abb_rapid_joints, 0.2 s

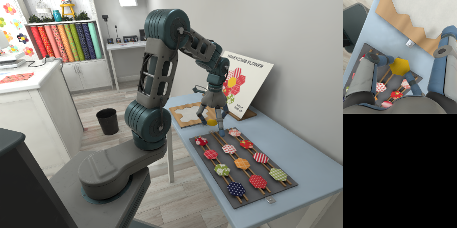R joints 36 -6 14 115 0 51 33, 488 -273 59, 0 0 -100, 44 -90 0, 47, tips 0 -33 157, 122 0 140, 0 33 157, -122 0 140. Torso joints 541. Base. Camera -216 -325 526, 80 29 -52, 31 -95 -4
MoveAbsJ [36.4,-5.7,13.6,115.5,-0.1,50.8,33.1], vmax, fine, tool0;
g_MoveTo 47.5;
Set_thumb [0.0,-33.1,157.5];
Set_index [122.2,0.0,139.9];
Set_middle [0.0,33.3,157.3];
Set_ring [-122.0,0.0,140.0];
Set_torso [540.9];
Set_base [0.0,0.0,0.0];

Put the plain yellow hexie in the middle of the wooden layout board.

MoveAbsJ [31.9,-6.8,17.3,110.0,-0.1,52.5,36.1], vmax, fine, tool0;
g_MoveTo 44.7;
Set_thumb [0.0,-31.6,156.7];
Set_index [122.6,0.0,139.6];
Set_middle [0.0,32.2,157.5];
Set_ring [-122.7,0.0,139.5];
